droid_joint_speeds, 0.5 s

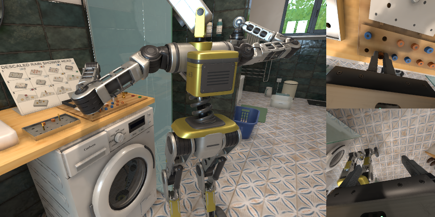R joints 149 88 -110 133 -60 116 -128, 241 -329 1130, 0 0 -100, 0 -100 0, 110. L joints -50 53 58 125 72 -105 44, 211 476 928, 0 0 -100, 65 -76 0, 14. Torso joints 430. Base. Camera -689 356 1257, 90 -23 -37, -25 -97 -2

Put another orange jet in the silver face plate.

[0.00, 0.00, 0.00, 0.00, 0.00, 0.00, 0.00, 0.00, -0.06, -0.01, 0.53, -0.34, 0.11, -0.29, -0.49, 1.00, 0.001, 0.000, 0.000, 0.000]
